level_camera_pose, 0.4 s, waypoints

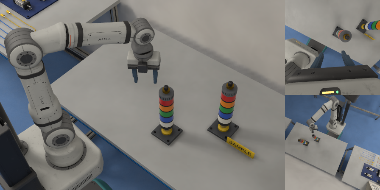R -50 1053 992, 1 100 -1, 99 -1 -13, 60. Base. Camera 2194, -4 75 66, 100 6 0
R488763498501600499599499487060 B500500500

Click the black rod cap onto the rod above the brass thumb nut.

R485763497500600499599499487060
